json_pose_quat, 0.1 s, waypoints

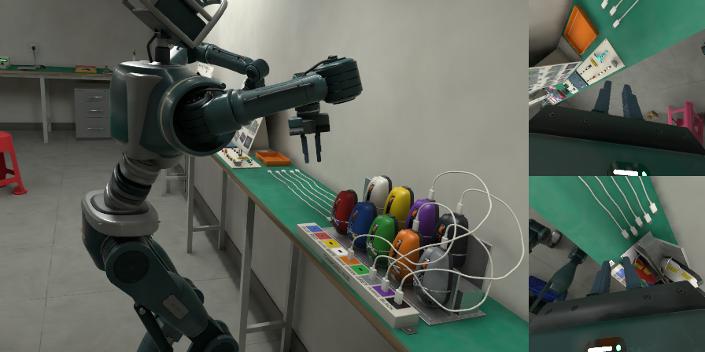R 419 -154 986, 15 -14 -98, 80 -57 20, 23. L 434 272 1019, 17 48 -86, -82 -41 -39, 21. Base. Camera -349 -1207 1307, 48 83 -28, 87 -48 7
{"right": {"position": [0.419, -0.154, 0.986], "rotation": [0.097, 0.885, 0.455, 0.033], "gripper": 0.023}, "left": {"position": [0.434, 0.272, 1.019], "rotation": [0.260, -0.839, 0.475, 0.048], "gripper": 0.021}, "base": [0.000, 0.000, 0.000]}

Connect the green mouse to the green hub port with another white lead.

{"right": {"position": [0.437, -0.155, 0.953], "rotation": [0.140, 0.851, 0.503, -0.052]}, "left": {"position": [0.462, 0.275, 0.979], "rotation": [0.274, -0.789, 0.541, 0.097]}}
